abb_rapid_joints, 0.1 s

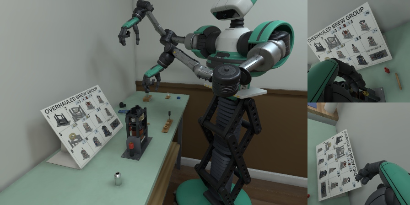R joints 96 72 -61 106 86 -89 23, 456 -317 506, -1 1 -100, 99 17 -1, 70, tips 15 4 124, 24 89 125, 7 89 125, -10 40 66, -22 39 59. L joints 67 10 -72 103 39 -88 60, 410 -133 277, -5 -3 -100, -92 39 3, 24, tips 15 -27 124, 24 -66 126, 6 -66 125, -9 -40 66, -22 -39 60. Torso joints 412. Base. Camera 797 736 551, -39 -85 -35, -91 42 -2
T_ROB_R: MoveAbsJ [95.5,72.4,-60.6,105.9,86.4,-88.9,23.3], vmax, fine, tool0;
T_ROB_R: g_MoveTo 69.6;
T_ROB_R: Set_thumb [14.7,4.5,124.3];
T_ROB_R: Set_index [24.2,88.8,125.3];
T_ROB_R: Set_middle [6.5,89.4,124.8];
T_ROB_R: Set_ring [-9.8,40.2,65.9];
T_ROB_R: Set_little [-21.7,39.1,59.2];
T_ROB_L: MoveAbsJ [66.6,9.6,-72.3,103.1,39.1,-88.4,60.4], vmax, fine, tool0;
T_ROB_L: g_MoveTo 24.0;
T_ROB_L: Set_thumb [14.9,-27.3,124.4];
T_ROB_L: Set_index [23.7,-66.4,125.7];
T_ROB_L: Set_middle [6.3,-66.2,124.9];
T_ROB_L: Set_ring [-9.5,-40.1,65.7];
T_ROB_L: Set_little [-21.5,-39.2,59.7];
Set_torso [411.7];
Set_base [0.0,0.0,0.0];

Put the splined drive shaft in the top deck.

T_ROB_R: MoveAbsJ [95.6,72.1,-60.7,105.7,86.3,-88.9,23.4], vmax, fine, tool0;
T_ROB_R: g_MoveTo 69.9;
T_ROB_R: Set_thumb [14.8,4.2,124.3];
T_ROB_R: Set_index [24.2,88.9,125.3];
T_ROB_R: Set_middle [6.5,89.6,124.8];
T_ROB_R: Set_ring [-9.8,40.3,66.0];
T_ROB_R: Set_little [-21.6,39.1,59.3];
T_ROB_L: MoveAbsJ [66.5,9.9,-72.2,103.1,39.2,-88.2,60.3], vmax, fine, tool0;
T_ROB_L: g_MoveTo 23.5;
T_ROB_L: Set_thumb [14.7,-27.4,123.7];
T_ROB_L: Set_index [24.0,-66.2,124.9];
T_ROB_L: Set_middle [6.2,-66.4,125.0];
T_ROB_L: Set_ring [-9.5,-40.2,65.8];
T_ROB_L: Set_little [-21.2,-38.5,59.3];
Set_base [-11.7,-19.0,1.7];
